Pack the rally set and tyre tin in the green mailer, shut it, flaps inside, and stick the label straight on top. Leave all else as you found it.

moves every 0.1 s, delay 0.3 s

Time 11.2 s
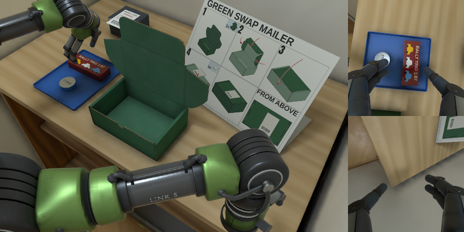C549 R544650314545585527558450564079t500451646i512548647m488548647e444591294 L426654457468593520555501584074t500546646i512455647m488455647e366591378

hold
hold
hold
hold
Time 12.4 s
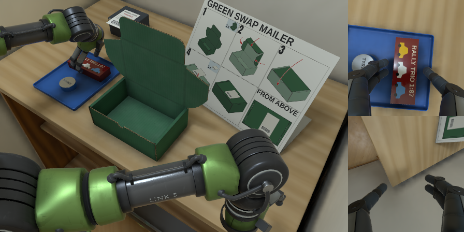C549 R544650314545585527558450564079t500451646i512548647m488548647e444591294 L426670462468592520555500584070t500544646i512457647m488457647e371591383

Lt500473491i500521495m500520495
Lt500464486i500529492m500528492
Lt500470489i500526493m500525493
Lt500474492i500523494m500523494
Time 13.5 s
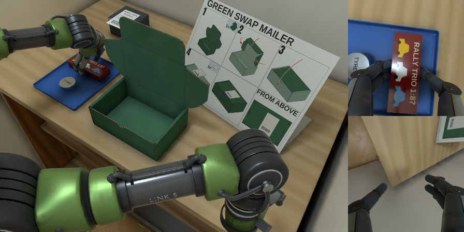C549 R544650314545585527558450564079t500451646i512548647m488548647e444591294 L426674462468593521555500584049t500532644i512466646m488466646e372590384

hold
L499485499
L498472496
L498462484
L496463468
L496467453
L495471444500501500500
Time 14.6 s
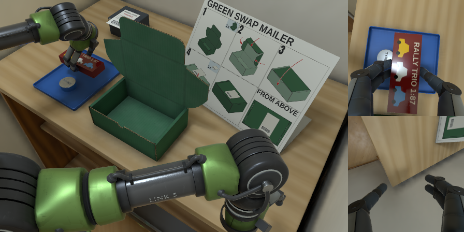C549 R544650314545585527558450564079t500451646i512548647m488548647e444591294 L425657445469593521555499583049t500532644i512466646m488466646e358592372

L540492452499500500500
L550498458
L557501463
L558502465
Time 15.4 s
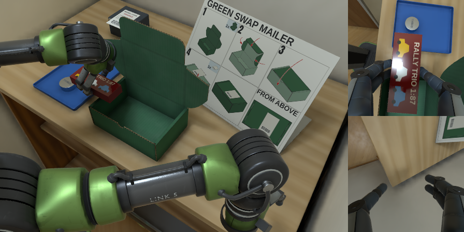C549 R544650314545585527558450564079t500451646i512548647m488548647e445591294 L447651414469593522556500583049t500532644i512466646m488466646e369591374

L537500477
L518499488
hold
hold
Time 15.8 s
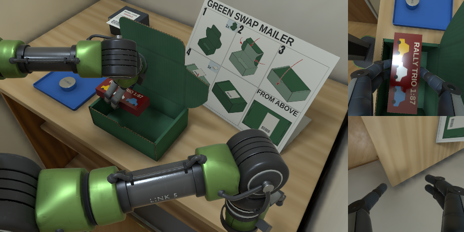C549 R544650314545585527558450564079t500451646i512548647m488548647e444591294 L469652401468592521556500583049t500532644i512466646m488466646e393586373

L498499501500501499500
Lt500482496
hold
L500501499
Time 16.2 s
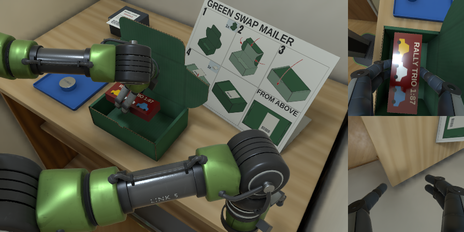C549 R544650314545585527558450564079t500451646i512548647m488548647e444591294 L472651399469593521556500583049t500532644i512466646m488466646e394585372

L504511499
L508522499
L509532499
L508535499
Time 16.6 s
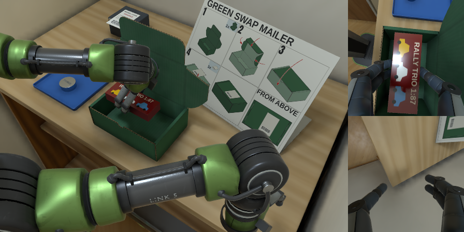C549 R544650314545585527558450564079t500451646i512548647m488548647e444591294 L472652399469593521557500582049t500533645i512466646m488466646e394585372

L504536499
L501534500
L499528500
L498520500
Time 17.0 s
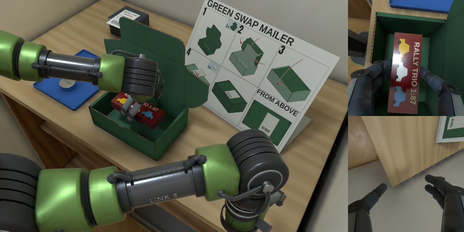C549 R544650314545585527558450564079t500451646i512548647m488548647e444591294 L476663399469592521557500583049t500533645i512466646m488467646e403581372

L498511500
L498506500t500486497i500513498m500513498
Lt500495499i500504499m500504499
Lt500501500i500499500m500499500
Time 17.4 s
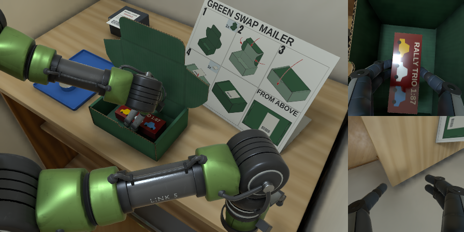C549 R544650314545585527558450564079t500451646i512548647m488548647e444591294 L476672399469593521557500582049t500533645i512466646m488467646e407579372

L499499500t500502500i500498500m500498500
Lt500503500i500497500m500497500
Lt500504500i500496500m500496500
Lt500506500i500495500m500494500
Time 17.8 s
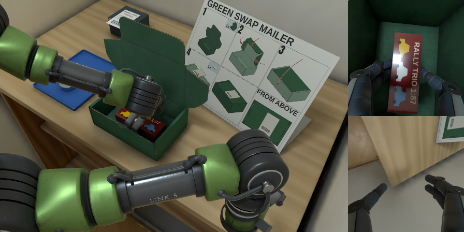C549 R544650314545585527558450564079t500451646i512548647m488548647e444591294 L476674399469593521557500582051t500534645i512465646m488465646e408578372

Lm500496500
hold
hold
hold
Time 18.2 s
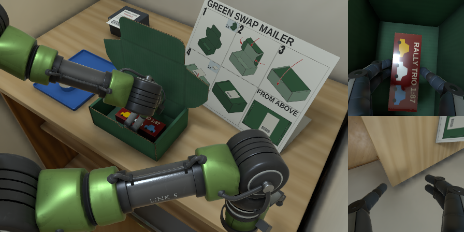C549 R544650314545585527558450564079t500451646i512548647m488548647e444591294 L476674398469593521557500582060t500538645i512461646m488461646e408578372

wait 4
L498499500
hold
hold
hold
L498481500
L498463499
L497449498
L493447500500498500500t500503500i500498500m500498500
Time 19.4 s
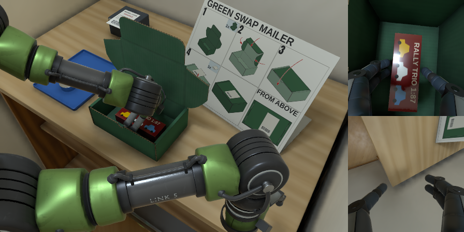C549 R544650314545585527558450564079t500451646i512548647m488548647e444591294 L476674398469593521557500582065t500541645i512459646m488459646e408578372

L482455508501490496500
L468465517501481491500
L454479526502472486500
L446488532503467484500
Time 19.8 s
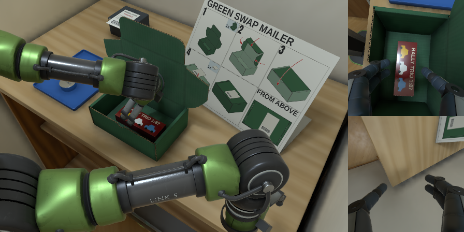C549 R544650314545585527558450564079t500451646i512548647m488548647e444591294 L475657398470593521556499583067t500543645i512458646m488459646e397584372

L441494535504464483500
L440496536504463482500
L440497535504463482500
L441498535504463482500
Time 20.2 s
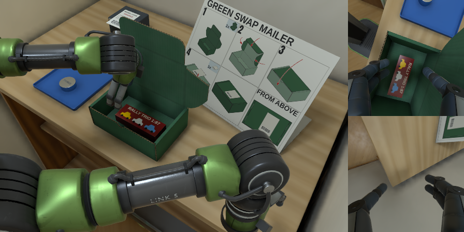C549 R544650314545585527558450564079t500451646i512548647m488548647e444591294 L463650405478596516531492595069t500544645i512458646m488458646e383589374

L442501535504463482500
L443504536504463482500
L445510536504464482500
L446514537504464483500
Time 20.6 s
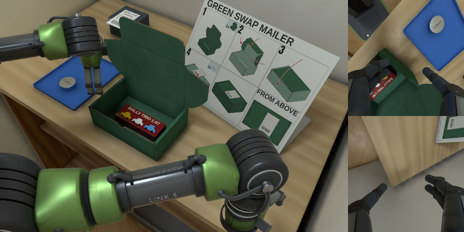C549 R544650314545585527558450564079t500451646i512548647m488548647e444591294 L440649419496599513478486597069t500544645i512458646m488458646e360592373

L447518537504464483500
L451519535504466483500
L466514524503476488500
L482507511
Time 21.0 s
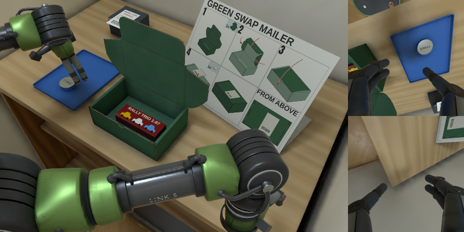C549 R544650314545585527558450564079t500451646i512548647m488548647e445591294 L424652431509598518441491580069t500544645i512458646m488458646e351591369

hold
hold
hold
hold
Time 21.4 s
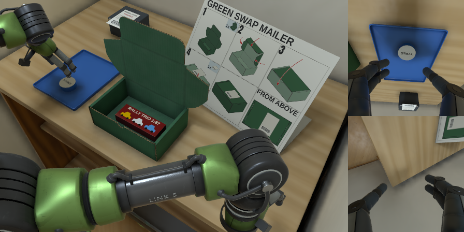C549 R544650314545585527558450564079t500451646i512548647m488548647e445591294 L411657440518595525418500557069t500544645i512458646m488458646e348591364

hold
L500500500
hold
hold
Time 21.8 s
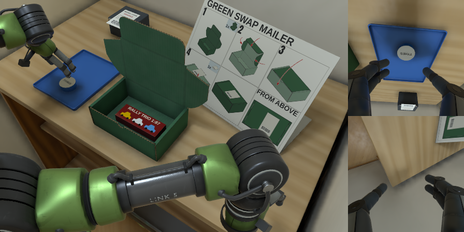C549 R544650314545585527558450564079t500451646i512548647m488548647e445591294 L411657440518595525418500557069t500544645i512458646m488458646e348591364

hold
L499514500
L499529500
L499541499
L499541499t500495500i500504500m500504500
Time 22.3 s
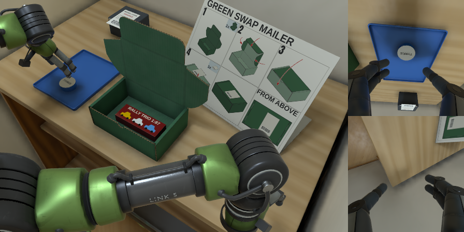C549 R544650314545585527558450564079t500451646i512548647m488548647e445591294 L411658440518595525418500557069t500544645i512458646m488458646e348591364

L499532499t500487500i500512500m500512500
L499521500t500495501i500503501m500503501
L499510500t500491499i500507499m500507499
Lt500497500i500503500m500503500
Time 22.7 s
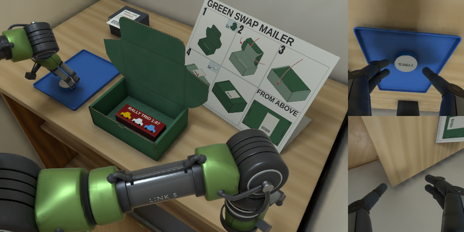C549 R544650314545585527558450564079t500451646i512548647m488548647e445591294 L411671440517595525418500557065t500542645i512459646m488459646e350591366

Lt500496500i500505500m500505500
Lt500494500i500504500m500505500
Lt500481495i500514497m500515497
L499498499t500469488i500523493m500524493
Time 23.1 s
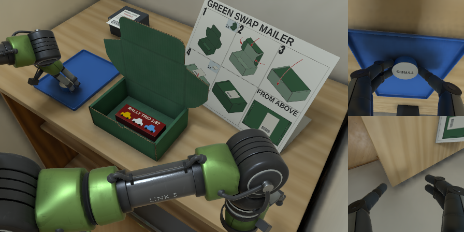C549 R544650314545585527558450564079t500451646i512548647m488548647e445591294 L411675440518595525418500557049t500533645i512467646m488466646e351591367

L499486499t500471489
L501472498t500474491i500522494
L509461493500503500500t500478493i500520495m500522494
L518457486500507500500t500479494i500519496m500520495
L529458478500510500500t500481495i500517496m500519496
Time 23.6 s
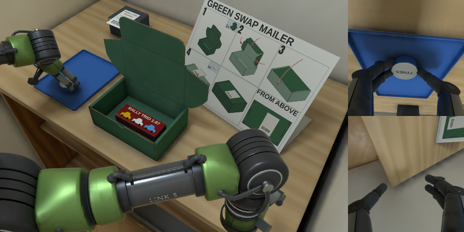C549 R544650314545585527558450564079t500451646i512548647m488548647e445591294 L411674440518595525418500557044t500529644i512468646m488467646e351591366

L538462472500512500500
L545471467500512500500t500482495i500516496m500518496
L550479465500511500500i500515497m500517496
L553489464499509499500t500483496
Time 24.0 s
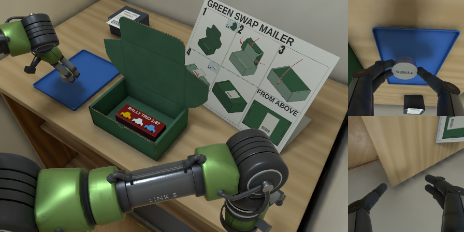C549 R544650314545585527558450564079t500451646i512548647m488548647e445591294 L416659436519595524422500562045t500530644i512468646m488467647e348591365

L554496463499507499500
L554500463499506499500
L554501463499506500500i500514497m500516497
L554502463499506500500t500483496
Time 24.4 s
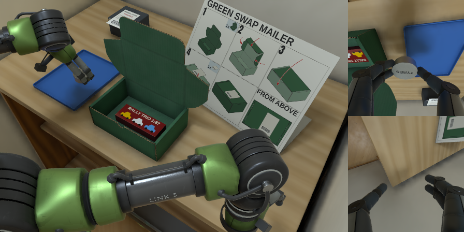C549 R544650314545585527558450564079t500451646i512548647m488548647e445591294 L433651424522595522431499572045t500530645i512468646m488467647e352592370

L554502463499506500500
L554502463500506499500
L551501465500506499500
L535500476t500484496i500512498m500514497
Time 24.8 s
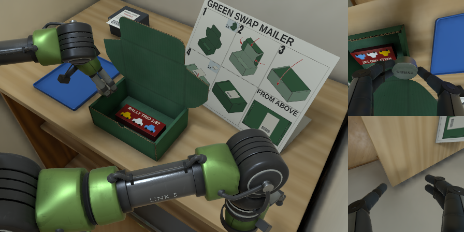C549 R544650314545585527558450564079t500451646i512548647m488548647e445591294 L453652412523595520436499577045t500531645i512469646m488468647e366592374

L517499488499502500500
Lt500485496
hold
hold
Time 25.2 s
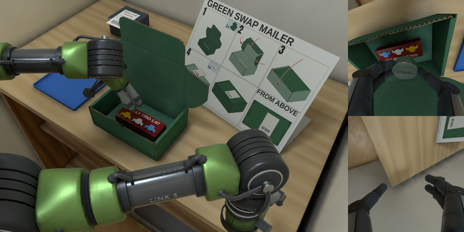C549 R544650314545585527558450564079t500451646i512548647m488548647e444591294 L471652400525595519441499581045t500531645i512469646m488468647e381589373

hold
hold
L505510498
L509521497
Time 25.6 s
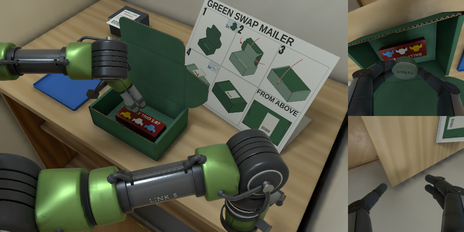C549 R544650314545585527558450564079t500451646i512548647m488548647e444591294 L471652399525595518442500581045t500531645i512469647m488468647e382589373

L509532497
L504534499
L500529500
L498520500
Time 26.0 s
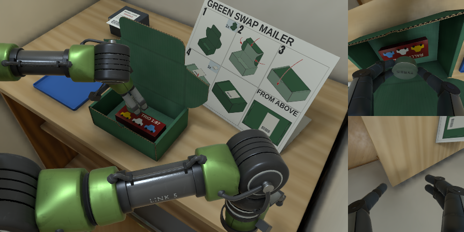C549 R544650314545585527558450564079t500451646i512548647m488548647e444591294 L473655399525595518442500581045t500531645i512469647m488468647e384588373

L498511500
L498505500t500489498i500509498m500511498
L499503500t500496499i500503499m500504499
L499501500t500501500i500499500m500499500
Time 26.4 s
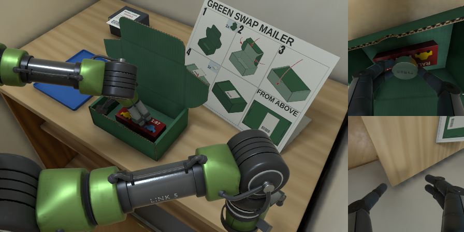C549 R544650314545585527558450564079t500451646i512548647m488548647e444591294 L475667398525595518441500581045t500531645i512469647m488468647e389587373

Lt500502500i500498500m500498500
Lt500503500i500497500m500497500
Lt500504500i500496500m500496500
Lt500508500i500492500m500493500
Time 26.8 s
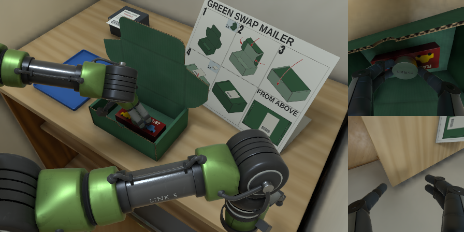C549 R544650314545585527558450564079t500451646i512548647m488548647e444591294 L475668398525595518442500581050t500533645i512467646m488466647e389587373

Lt500506500i500492500m500496500
Li500493500
Li500495500
hold
hold
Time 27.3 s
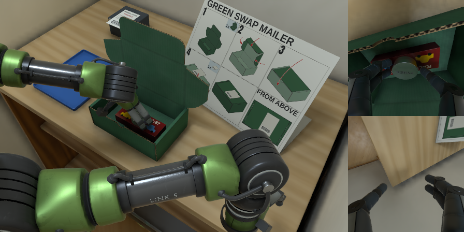C549 R544650314545585527558450564079t500451646i512548647m488548647e444591294 L475668398525595518442500581061t500539645i512461646m488461647e389587373

R494491516502497498500 L498491500i500499500
R489484532504493496500 L498483499i500501500
R485478545506490495500 L498476499i500502500
R484477548506490495500 L498475499i500503500
R485477548506490494500 L497475499
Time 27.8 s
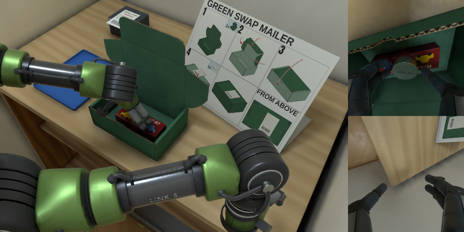C549 R544649315545585527557449564079t500451646i512548647m488548647e444591294 L475667398525595518442500581065t500540645i512457646m488460647e389587373

R485478548506490494500 L496476499t500496500i500504500m500504500
R485478548507489495500 L492478501501498499500t500488500i500512500m500512500
R485477548507489495500 L486481503503495497500i500512500m500512500
R485477548507489495500 L479487506504493496500t500490500i500512500m500511500
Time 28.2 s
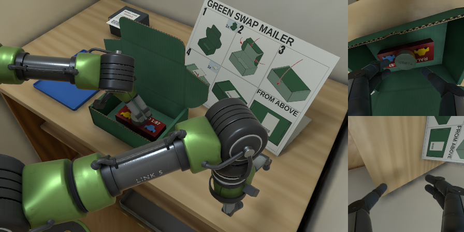C549 R539641333546579539545441567079t500451646i512548647m488548647e439592294 L474658398525595518442500581063t500540645i512459646m488460647e385588373

R485477547506490494500 L474494508505491496500t500496499i500503499m500503499
R485477547506490494500 L471498509505490495500t500485496i500511497m500512497
R485477548506490494500 L471499510505490495500t500497500i500503500m500503500
R485477548507489495500 L470500510505490495500t500488497i500511498m500511498
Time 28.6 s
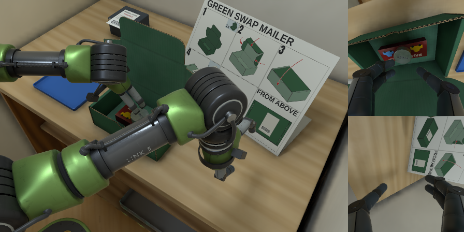C549 R534634348545574550534434567079t500451646i512548647m488548647e438592294 L470652399526594522438499578041t500529645i512471647m488472647e381589373

R485477548507489495500 L471500510505490495500t500506503i500498502m500496502
R486478547506489495500 L471500509505490495500t500506502m500496501
R486478547506490495500 L471500509505490495500
R486478547506490495500 L471500509505490495500
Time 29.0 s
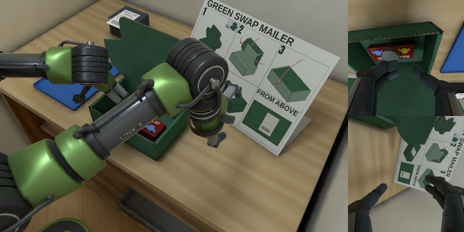C549 R529626365544567560521428566079t500451646i512548647m488548647e439592295 L461652402529591530429499571025t500520643i512478645m488479646e371591373

R486479545506490495500 L472500509505490495500i500499500
R490485531505493496500 L481500506504493497500
R494492516 L490500503
hold
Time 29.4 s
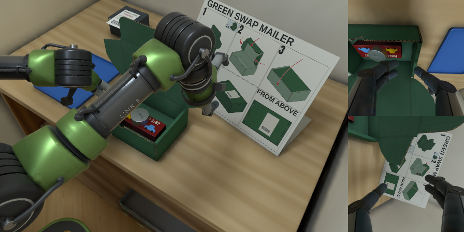C549 R525618382540560570509422562079t500451646i512548647m488548647e442591298 L451652406530587539421500561033t500526645i512475647m488476647e362592373

hold
hold
hold
R499499499
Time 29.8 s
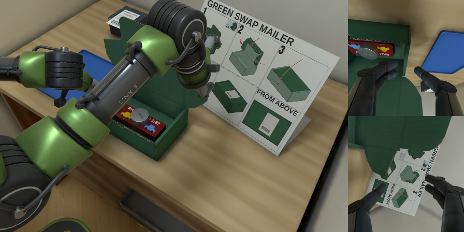C549 R522615391537556574502419559079t500451646i512548647m488548647e443591300 L446652408530585544417500556034t500526645i512475647m488475647e359592373

R498498499
hold
hold
R499499499
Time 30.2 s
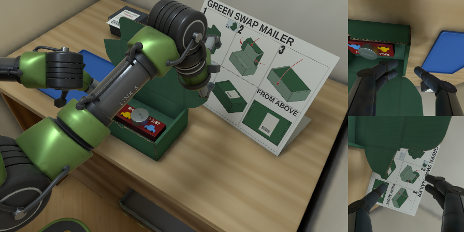C549 R522615390537555574502419559079t500451646i512548647m488548647e443591300 L446652408530585544417500556034t500526645i512475647m488475647e359592373

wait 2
R486500508 L501507502t500497499i500503499m500502499
R474500517 L502514504t500486496i500511497m500510497
R464501524 L503520506t500497499i500503499m500502499
R462501526 L503521507t500487495i500511497m500511497
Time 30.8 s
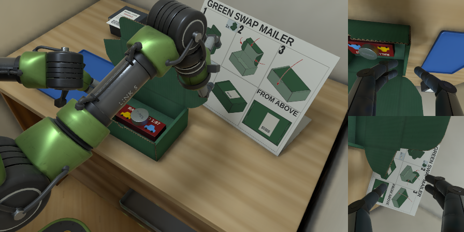C549 R522615390537556574502419559079t500451646i512548647m488548647e443591300 L446652408530585544417500556034t500526645i512475647m488475646e359592373

R462501526 L503522507t500504503i500498502m500498502
R464501524 L504520506t500495499i500504499m500504500
R475501516 L503514504t500507503i500495502m500495502
R486500508500499500500 Lm500497501
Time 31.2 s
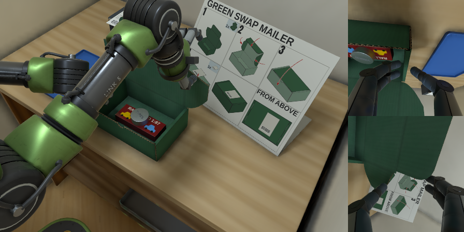C549 R510615398537556574502419559079t500451646i512548647m488548647e441591300 L448659410529585544417499556015t500515642i512484644m488483644e361592373

hold
R499499499 Lt500497501i500503501m500503501
hold
Li500505500m500505500
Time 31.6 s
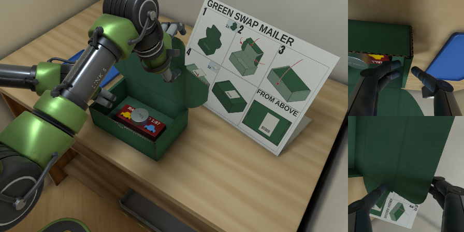C549 R502616404537556574502420559079t500451646i512548647m488548647e439591301 L449664412530585544417500556024t500521645i512480646m488480646e364592373

L499500500t500495500i500506500m500506500
Lt500495500i500506500m500506500
Lt500495500i500506500m500505500
Lt500495500i500503500m500506500
